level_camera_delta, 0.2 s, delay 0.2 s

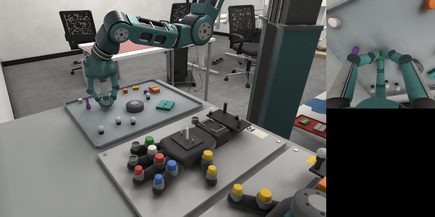R -190 309 629, 0 100 0, 98 0 -19, 7, tips 0 -12 152, 10 6 152, -11 6 152. Base. Camera 332, -1 47 88, 100 3 0

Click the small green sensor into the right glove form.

R517462467500499500499t500517490i477486483m523486484 B500500500
